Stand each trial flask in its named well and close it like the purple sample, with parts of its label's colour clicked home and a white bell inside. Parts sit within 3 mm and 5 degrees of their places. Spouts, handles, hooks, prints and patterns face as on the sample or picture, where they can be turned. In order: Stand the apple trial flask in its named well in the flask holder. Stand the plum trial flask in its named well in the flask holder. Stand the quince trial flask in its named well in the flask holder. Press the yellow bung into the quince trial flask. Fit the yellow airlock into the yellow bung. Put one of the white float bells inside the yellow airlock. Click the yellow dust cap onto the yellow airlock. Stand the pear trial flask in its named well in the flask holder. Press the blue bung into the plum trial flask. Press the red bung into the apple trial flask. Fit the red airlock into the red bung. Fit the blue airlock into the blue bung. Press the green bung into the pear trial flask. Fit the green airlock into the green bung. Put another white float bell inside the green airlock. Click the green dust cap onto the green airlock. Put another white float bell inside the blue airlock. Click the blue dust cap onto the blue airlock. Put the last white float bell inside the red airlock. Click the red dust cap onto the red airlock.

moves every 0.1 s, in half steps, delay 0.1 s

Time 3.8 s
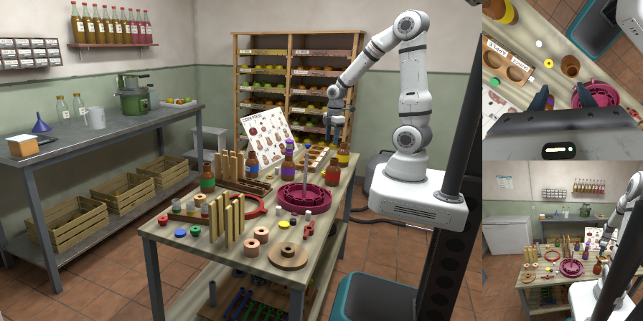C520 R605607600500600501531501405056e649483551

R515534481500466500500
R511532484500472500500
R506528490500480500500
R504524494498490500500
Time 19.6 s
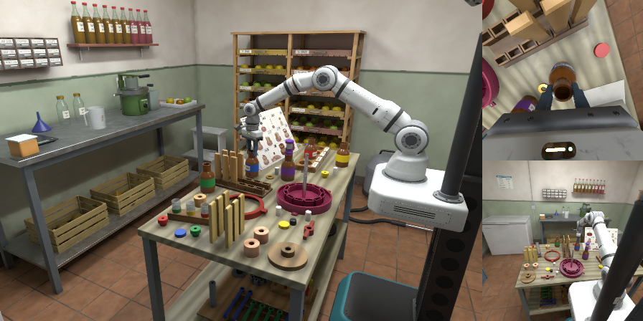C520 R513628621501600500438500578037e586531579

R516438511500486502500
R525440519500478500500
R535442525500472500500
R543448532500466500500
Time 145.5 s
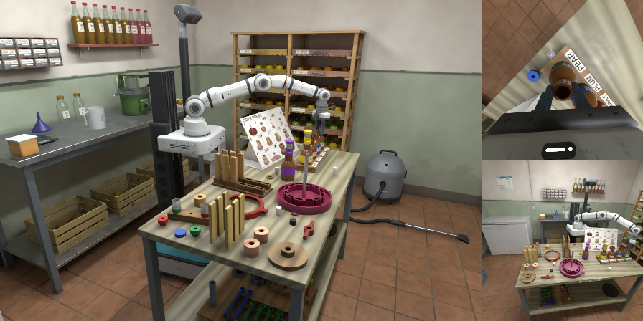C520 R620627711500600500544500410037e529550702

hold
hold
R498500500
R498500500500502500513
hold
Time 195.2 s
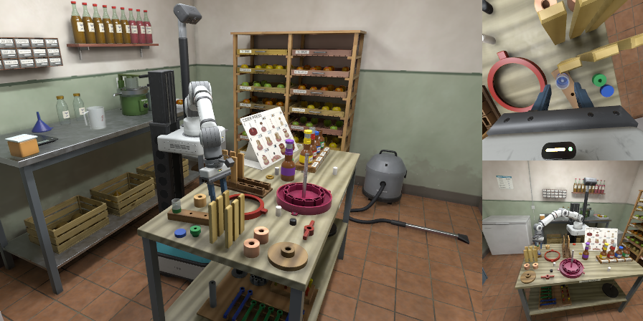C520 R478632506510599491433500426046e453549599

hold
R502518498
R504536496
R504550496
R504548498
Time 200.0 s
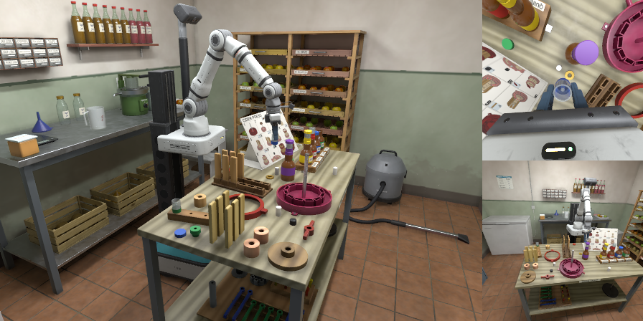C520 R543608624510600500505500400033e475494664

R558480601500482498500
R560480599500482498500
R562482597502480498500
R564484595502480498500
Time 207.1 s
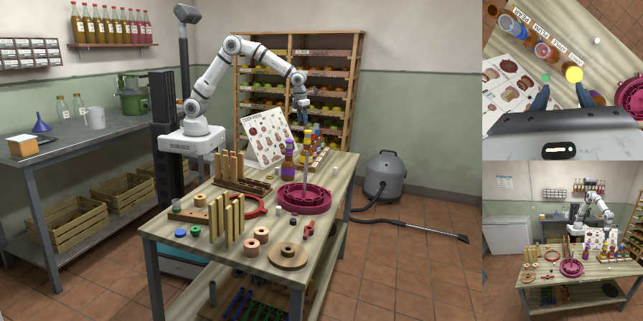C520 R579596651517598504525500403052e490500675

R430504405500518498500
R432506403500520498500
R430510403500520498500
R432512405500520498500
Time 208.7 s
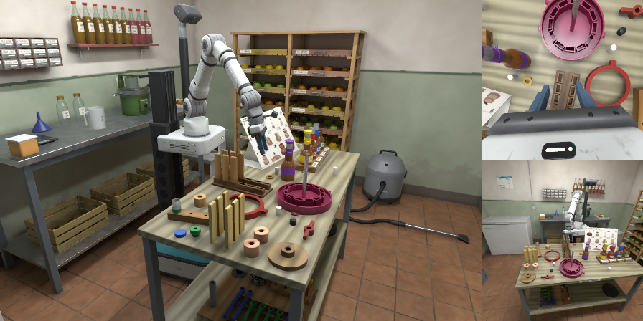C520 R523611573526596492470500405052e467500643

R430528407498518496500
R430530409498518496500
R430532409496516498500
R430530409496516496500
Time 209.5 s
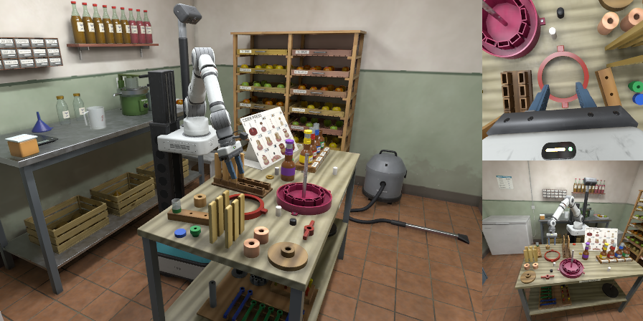C520 R494623536529594483450500414052e456514621

R430532411496512496500
R430532411496512496500
R430534411496512496500
R428534411496512496500
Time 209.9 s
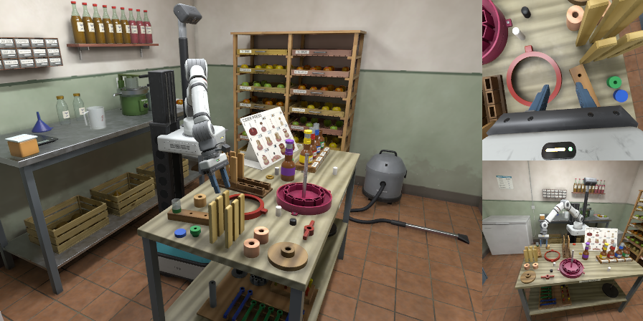C520 R479630517530593479442500418052e449526610

R428536411496510496500
R430536411496510498500
R435536417496510498500
R445534428498508498500
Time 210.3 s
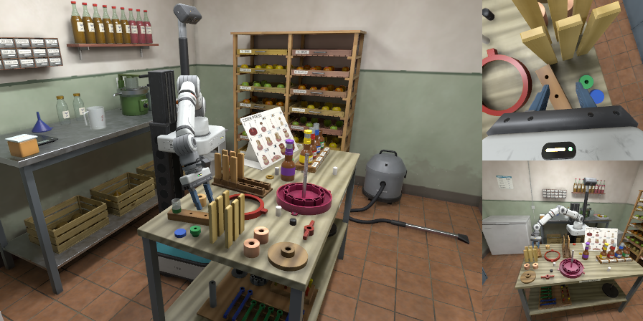C520 R464637499531592475436500423052e441542600

R458528448498506498500
R475522467498504500500
R489512482
R496508490
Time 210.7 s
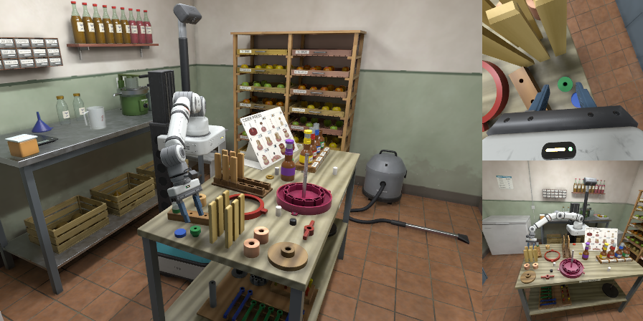C520 R457643490530591473433500425052e437559594

R498504496
hold
hold
hold
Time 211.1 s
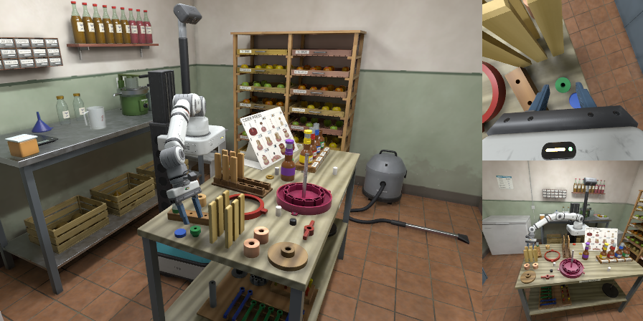C520 R456643489530591473433500425052e436562594

hold
R502514498
R504528496
R506540496
R508540494
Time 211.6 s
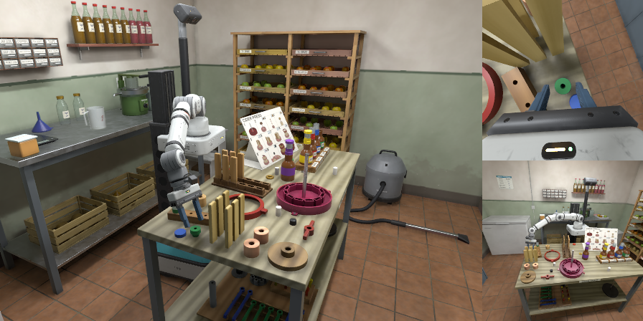C520 R457647488530591473433500425052e437564593

R506530496
R502520498
hold
R500502500
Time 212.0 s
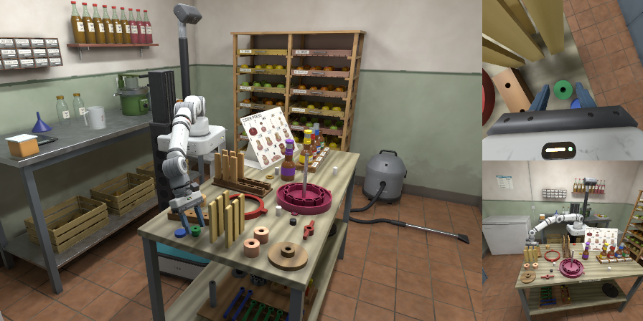C520 R458653488530591473433500425052e437570592

hold
R500500500500500500476
hold
hold
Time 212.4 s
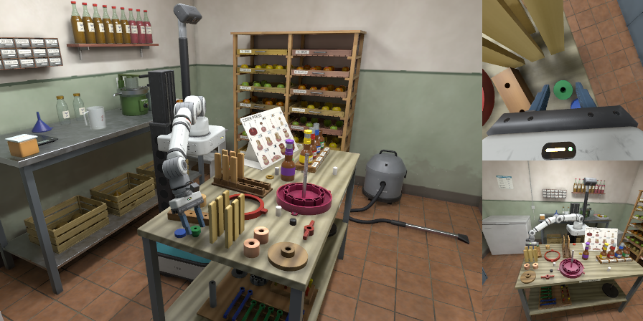C520 R458653488530591473433500425047e437570592

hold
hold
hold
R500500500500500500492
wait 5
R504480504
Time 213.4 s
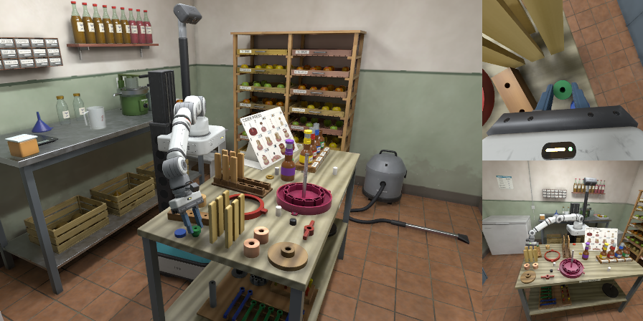C520 R458653488530591473433500425035e437570592

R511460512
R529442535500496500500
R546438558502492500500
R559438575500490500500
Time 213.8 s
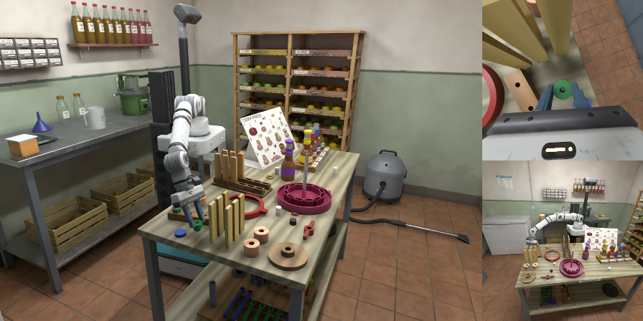C520 R460646491531591473434500425036e439560594

R565444583500490500500
R564450587502488500500
R566454589502488500500
R566456591502488500500
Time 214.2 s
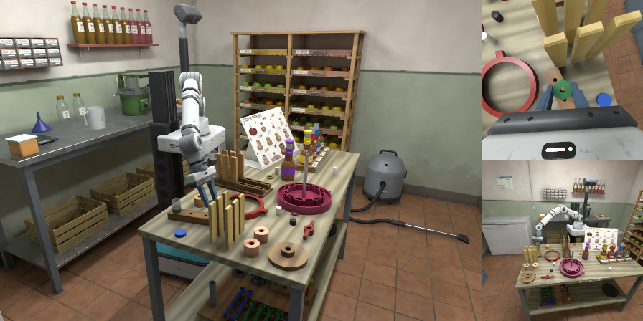C520 R473635507532591475440500420035e445537603

R566458593502488500500
R566462593502486500500
R566464593500486500500
R564466593500484500500
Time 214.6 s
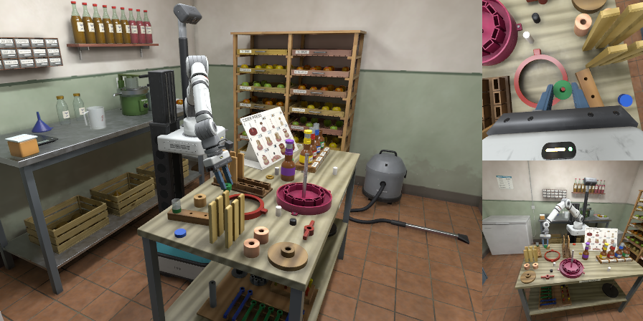C520 R487626525534591478447500415035e451521614

R562468595502484500500
R562472597502486500500
R564472599500486500500
R564474601500484500500
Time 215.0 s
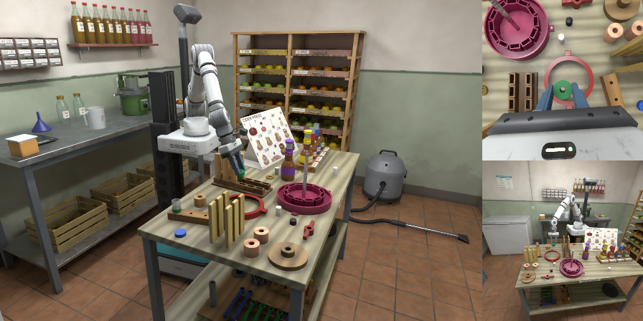C520 R500620545536591482456500410035e456510625

R562476599502484500500
R560478599502484500500
R560478601500482498500
R560480603500482498500
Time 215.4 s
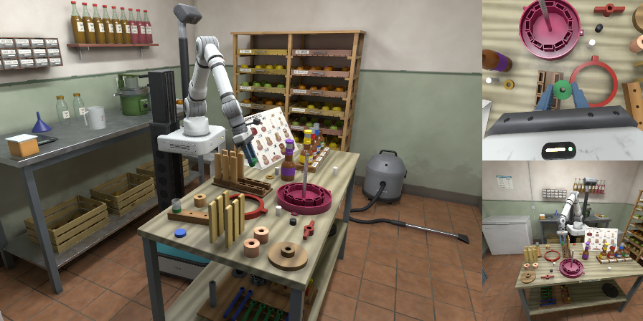C520 R513615565538592486466500406035e460501637

R558484603502482500500
R558486603502482500500
R558486605502482500500
R558486605500482500500
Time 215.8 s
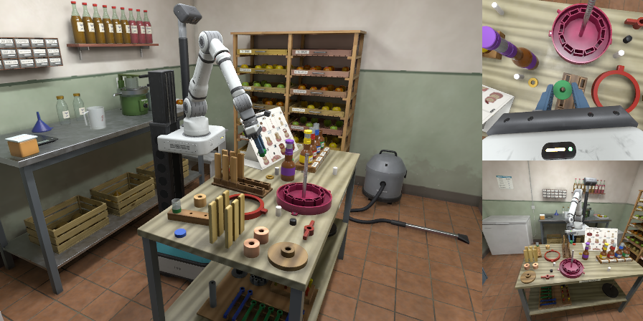C520 R525612586539591491478500402035e463496649

R556488604500480500500
R556490604500480500500
R556490604502480498500
R556490604502480498500
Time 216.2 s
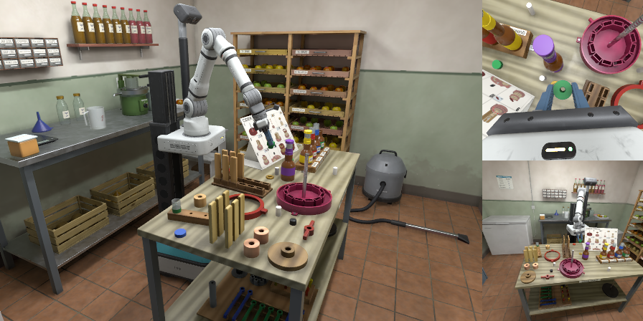C520 R537609607540592496491499400035e466492659

R556492604502480500500
R558492605500480500500
R558494605500480500500
R556494604500480500500
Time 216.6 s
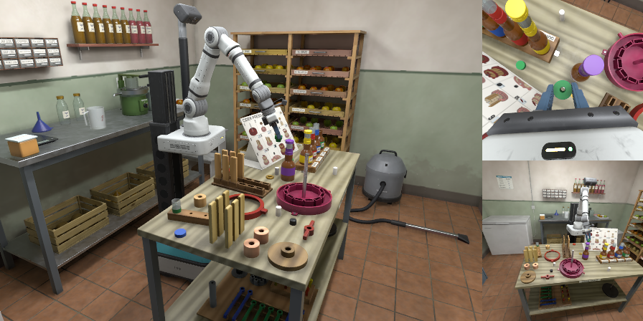C520 R549608629540592502505500400034e469491667

R556494604502480500500
R558494605502480498500
R558496605502482498500
R558498605500482500500
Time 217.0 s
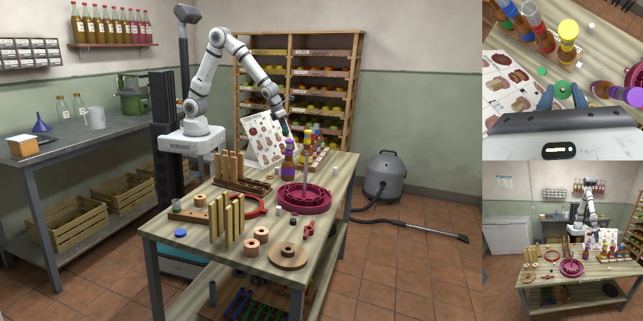C520 R560607650540592508519500402034e474491674

R560498603500482500500
R562498603500482498500
R562498601502484498500
R562500601502484500500
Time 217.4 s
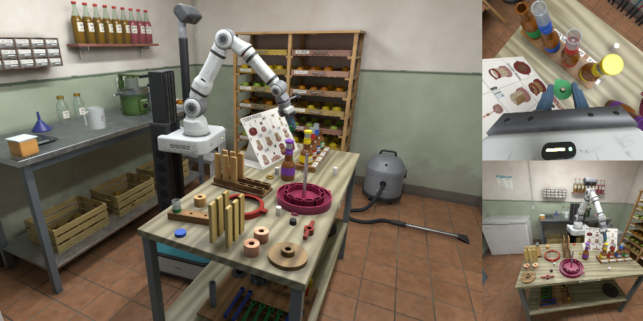C520 R573606671538592512531499405034e480493681

R566500599502486500500
R570500595500486500500
R576500589500488498500
R583504582500490498500
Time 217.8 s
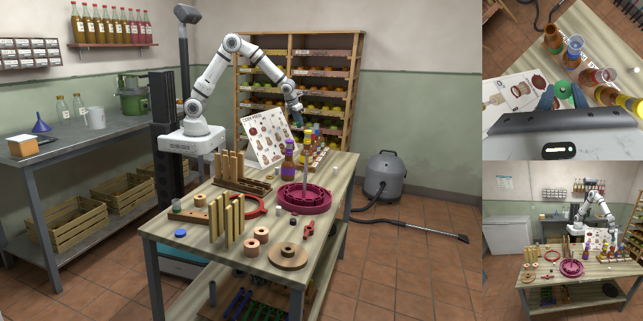C520 R586606692537592516541500409034e490498688

R589506574502492500500
R592508554502494500500
R587510532
R568514511
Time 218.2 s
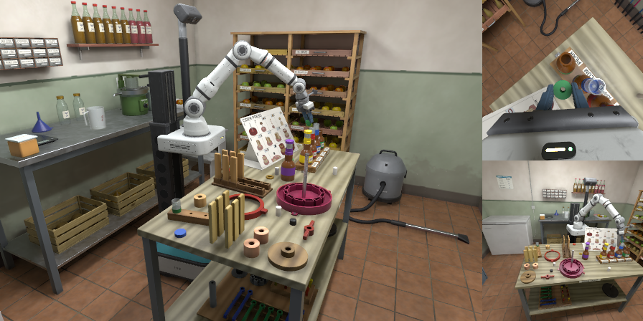C520 R604607706535592519547500412034e502508694

R544512500500500498500
R522510497
R510506498
hold
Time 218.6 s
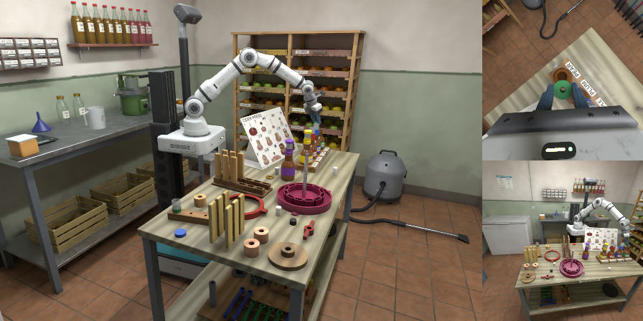C520 R614610708536591519547500412034e510516694

hold
hold
R514508511
R529518519
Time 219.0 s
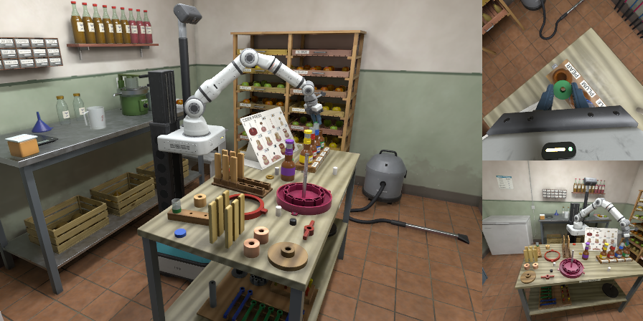C520 R615610708536591519547500412034e510516694

R533530521
R525534515
R512532508
R506528504
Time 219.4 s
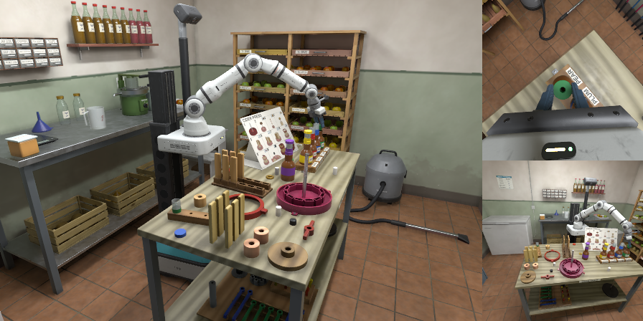C520 R621617711536591519547500412034e515523696

R502522502
R502524500
hold
R500516500
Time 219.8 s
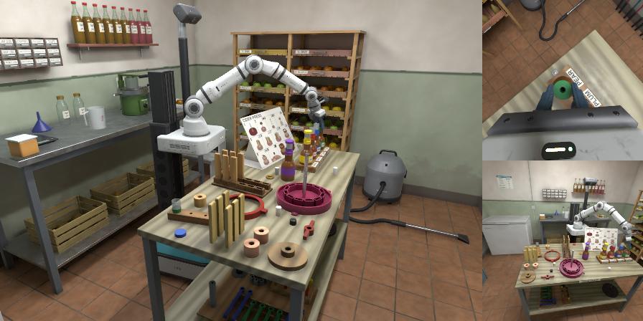C520 R621619712536591519547500412034e517525696

hold
hold
R504524502
R504530502
R504538502
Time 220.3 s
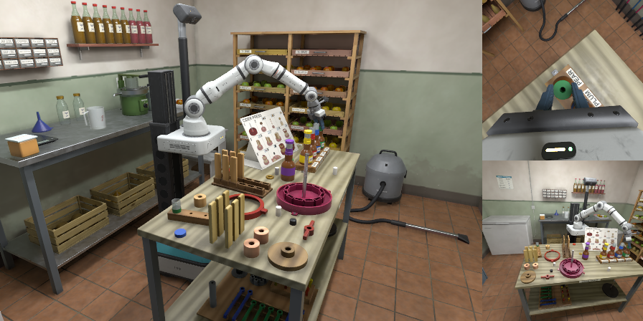C520 R621619712537591519547500412034e517525696

R506536502
R504538502
R504536502
R502524500
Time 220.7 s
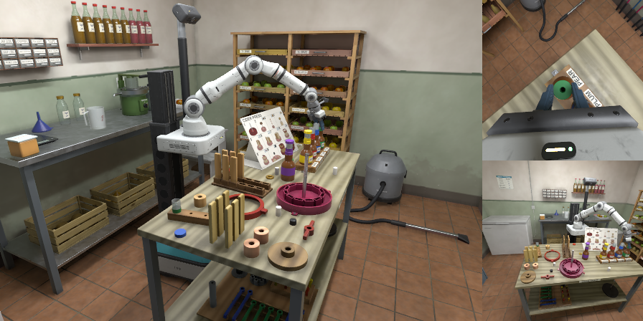C520 R621620712537591520547500412034e518526696

R498510500
R498504498
R496502498
R498504498
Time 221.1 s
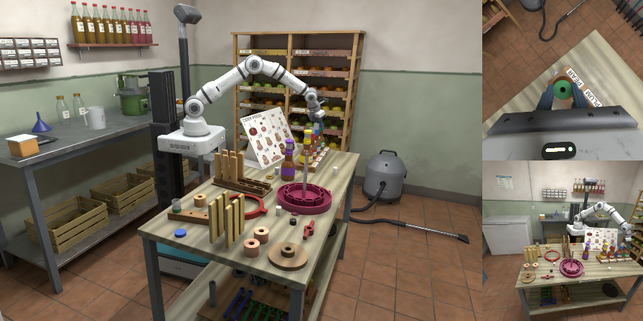C520 R621620712537591520547500412034e517525696

R500508500
hold
hold
R498506500
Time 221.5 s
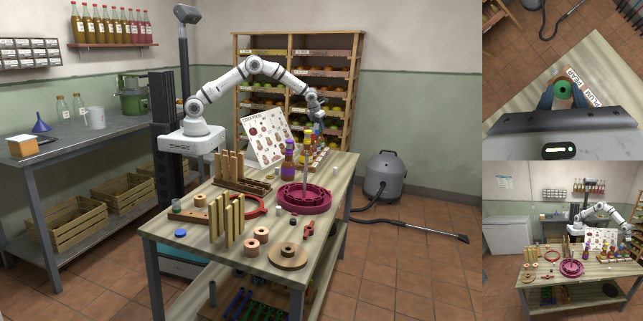C520 R621620712537591519547500412034e517525696

R498502500500500502514
hold
hold
hold
hold
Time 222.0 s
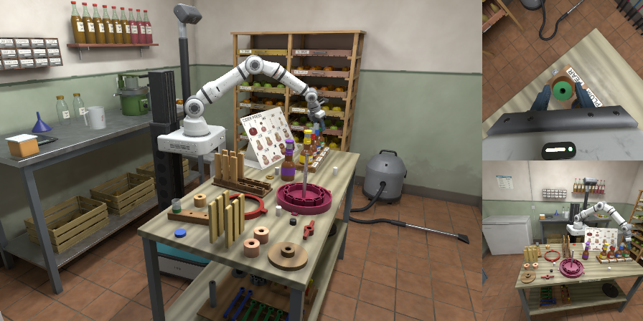C520 R621621712536591519547500412048e517525696

hold
hold
R500480498
R498456498
R490430490
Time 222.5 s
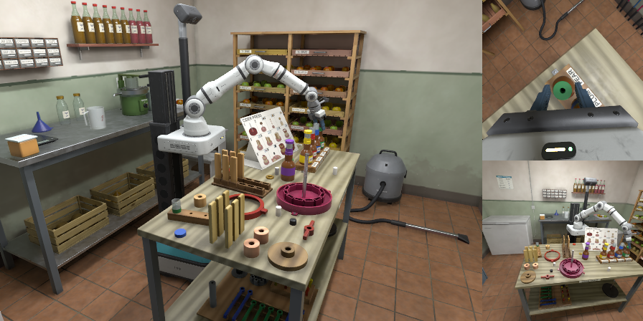C520 R621618712536591519547500412048e517525696

R479420479
R460420458498498502500
R442430440
R429448425498500504500
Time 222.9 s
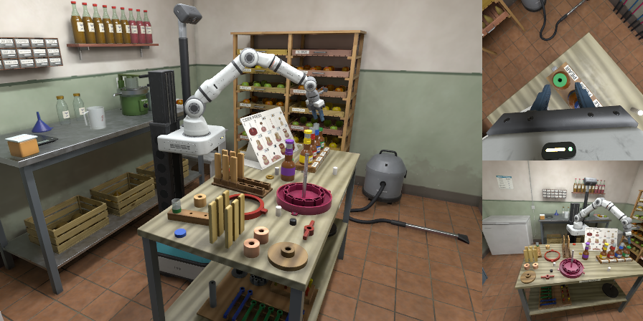C520 R615603706535592519547500412048e510516694

R423462419498500504500
R419476417498498504500
R418484414498498504500
R418492414
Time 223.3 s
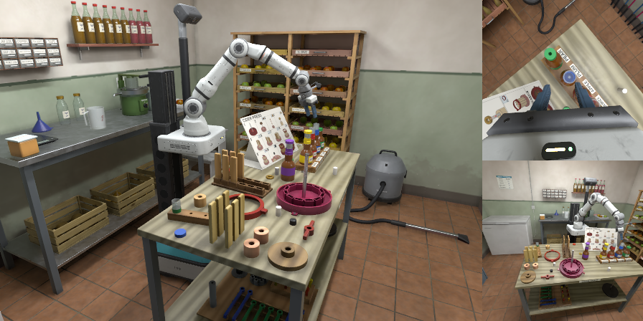C520 R599596689534592518548500412048e497504687

R420496415498498504500
R418500414498498506500
R418502412
R418504414498500504500
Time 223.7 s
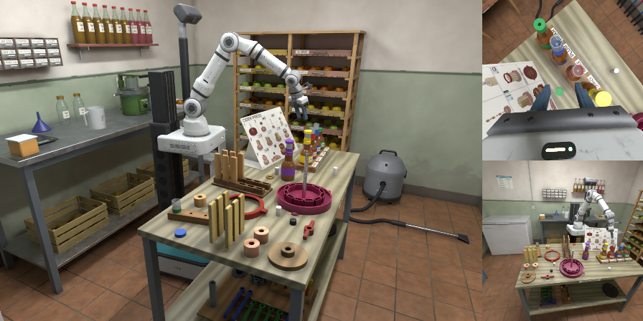C520 R583595672531593517549500413048e486496681

R418504414498500504500
R418506414498498506500
R420508413
R420510415496498504500
